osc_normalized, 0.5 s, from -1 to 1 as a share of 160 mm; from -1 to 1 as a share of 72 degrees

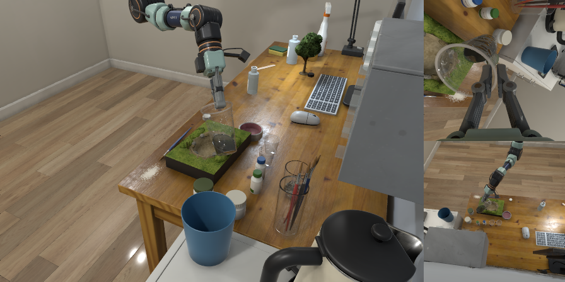R 331 -416 221, 22 -59 -78, 26 -74 63, 7. Base. Camera 368 -1179 624, -6 82 -57, 100 8 0

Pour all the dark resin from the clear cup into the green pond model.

[-0.019, -0.017, -0.008, -0.027, -0.008, -0.001, 1.00, 0.000, 0.000, 0.000]
